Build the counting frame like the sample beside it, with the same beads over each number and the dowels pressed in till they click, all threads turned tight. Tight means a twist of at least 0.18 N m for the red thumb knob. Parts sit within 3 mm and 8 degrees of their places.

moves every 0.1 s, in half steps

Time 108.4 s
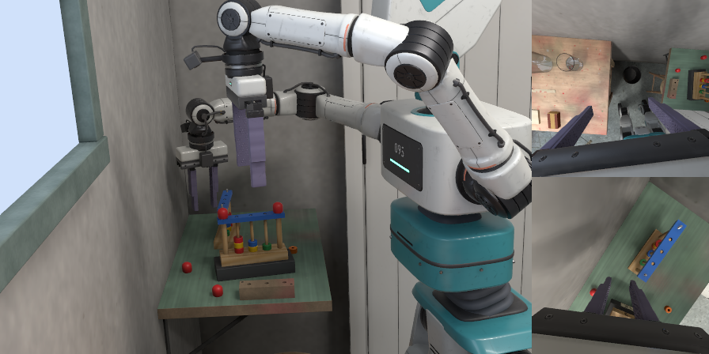C517 R449657700495599511590500544042e524591716 L489589547500600500480500598128e555538516

R458536401508452505500
R460544403507456507500
R466556418505462507500
R476566441504470504500
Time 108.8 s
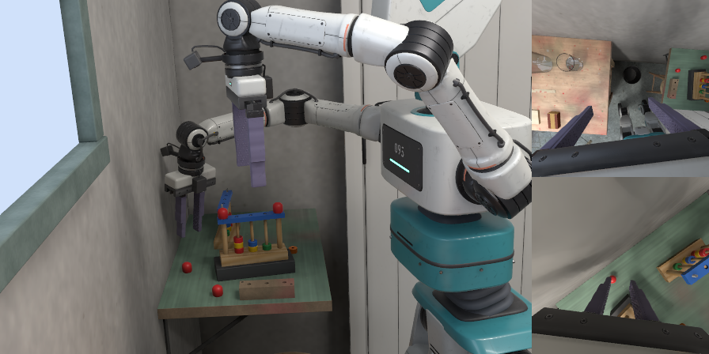C517 R441667679487598513569500572042e515593707 L489589547500600500480500598128e555538516

R483564466502480504500
R492552485500488502500
R498534498
hold
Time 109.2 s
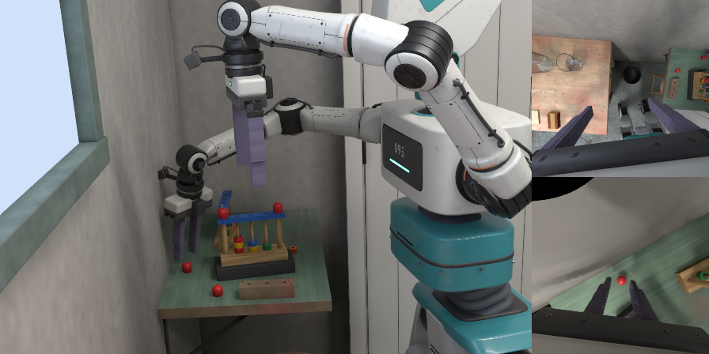C517 R439679674484598513561500579042e512597704 L489589547500600500480500598128e555538516

R500502502500500502500
R500500500
hold
R500506504
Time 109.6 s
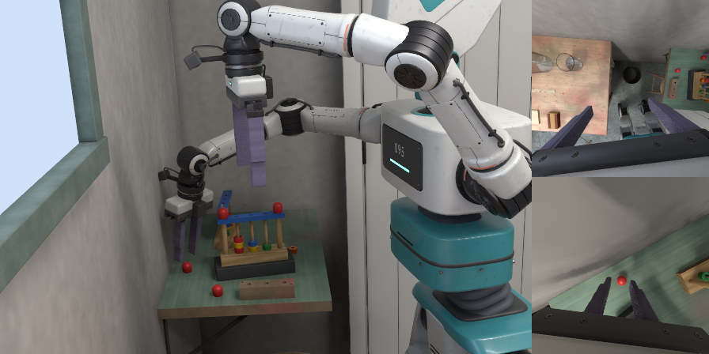C517 R439679674483598513561500579042e512597704 L489589547500600500480500598128e555538516

R499518508
R501528508
R500534504
R500532502
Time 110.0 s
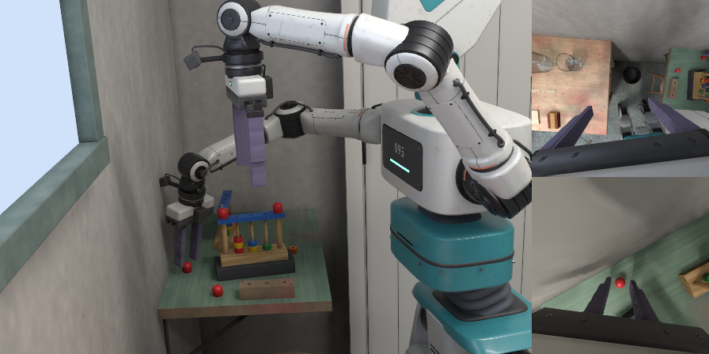C517 R439685676483598513562500579042e512600704 L489589547500600500480500598128e555538516

R500526500
R500516500
hold
hold
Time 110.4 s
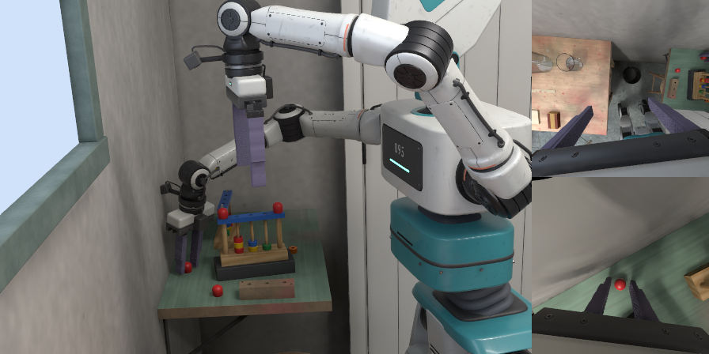C517 R439688676483598513561500579042e512601704 L489589547500600500480500598128e555538516

R500500500
hold
R500500500500500500460
R500500500500500500460
R500500500500500500460
hold
R500500500500500500460
hold
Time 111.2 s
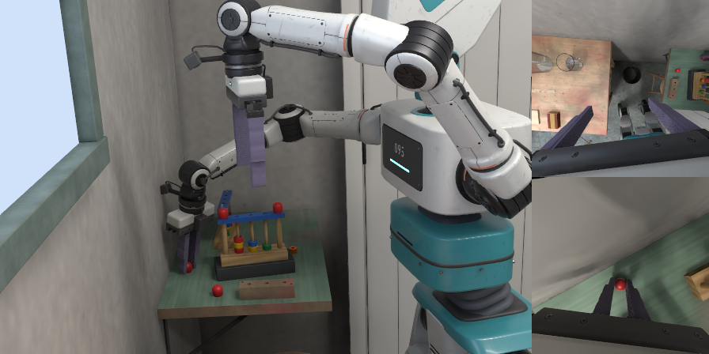C517 R439688676483598513561500579024e512601704 L489589547500600500480500598128e555538516

R502492502
R505476507
R512462519500498500500
R522454537500496500500e529474535 Le500498500
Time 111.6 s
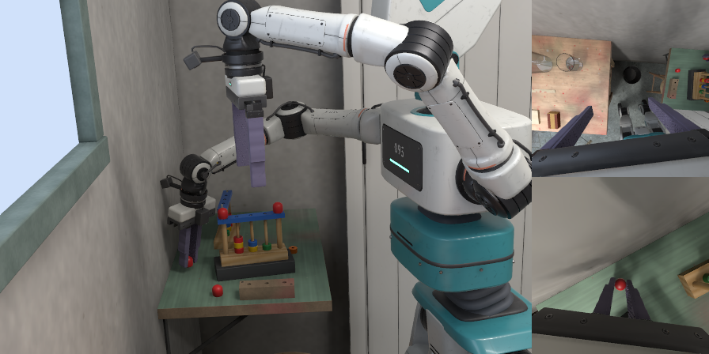C517 R440684678483598513561500579024e514599706 L489589547500600500480500598128e555538516

R531446553500494500500
R538438564500492498500
R539434570500490498500
R541434571500490498500
